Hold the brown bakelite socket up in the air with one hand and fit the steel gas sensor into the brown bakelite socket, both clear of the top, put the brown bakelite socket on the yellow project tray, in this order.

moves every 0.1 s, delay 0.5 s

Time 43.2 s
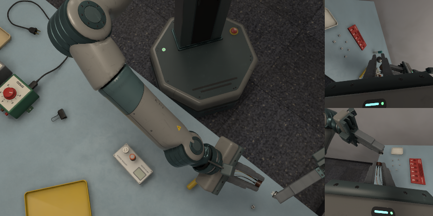C571 R562728275575563480451533419019e459644342 L573726265423539450464408485017e641734375

hold
L501499502501500500500
R501499502498501502500 L501499502502499499500
R501499501495501505500 L501498502504498497500
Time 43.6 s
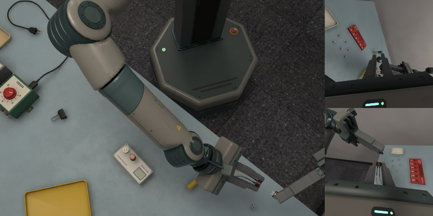C571 R562728275575563480451533419019e459644342 L573726265423539450464408485017e641734375

R501499501490502508500 L500498502506497495500
R500498501487503511500 L500498502508497494500
R500499502486503512500e524471506 L500499503509497494500
R500498502488502511500e520479504 L499499503509496494500
R501498501492501507500e511491501 L500499503507497495500
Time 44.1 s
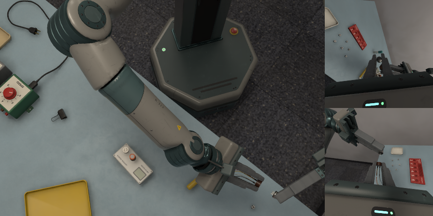C571 R562728275574564479450531419019e459643342 L573726265423540450463409483017e641734375

Re503501499
Re498507497
Re495510496
Re493511496
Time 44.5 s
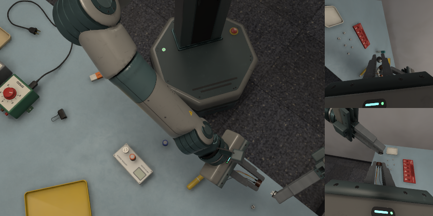C571 R562728275566568468445514417019e465635345 L573726265427549452458413474017e641729373

R500499502e492512496
Re491514496
Re490515496
Re488518495
